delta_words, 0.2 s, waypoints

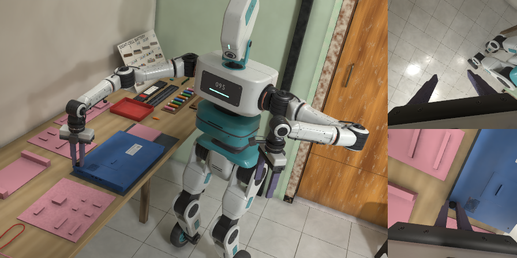R -368 1045 1382, 0 100 0, 99 0 -14, 21. L 367 919 1179, -1 100 0, -27 -1 96, 94. Base. Camera 1094, 6 51 86, 99 -12 0

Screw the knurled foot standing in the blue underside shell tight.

R tipaway 0 open 14 L right 0 B500500500
